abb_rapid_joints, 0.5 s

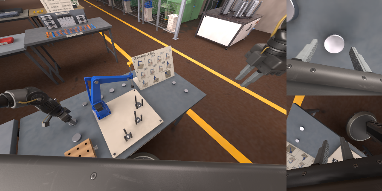R joints 150 50 -132 118 -81 34 59, 420 -390 402, 0 0 -100, -100 4 0, 28. L joints 86 71 -124 99 -54 -6 -92, 385 535 15, -1 0 -100, 47 88 0, 80. Torso joints 809. Base. Head 2 52. Camera 125 2 672, 61 2 -79, 3 -100 0
T_ROB_R: MoveAbsJ [150.0,49.6,-132.0,118.1,-81.2,34.5,59.3], vmax, fine, tool0;
T_ROB_R: g_MoveTo 28.3;
T_ROB_L: MoveAbsJ [86.3,71.1,-123.6,98.6,-53.7,-6.4,-92.0], vmax, fine, tool0;
T_ROB_L: g_MoveTo 80.0;
Set_torso [809.5];
Set_base [0.0,0.0,0.0];
Set_head [1.8,52.5];

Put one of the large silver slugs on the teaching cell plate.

T_ROB_R: MoveAbsJ [150.0,49.6,-132.0,118.0,-81.2,34.5,59.3], vmax, fine, tool0;
T_ROB_L: MoveAbsJ [81.1,69.8,-121.4,96.0,-50.8,-6.9,-93.2], vmax, fine, tool0;
Set_base [0.1,0.0,0.0];
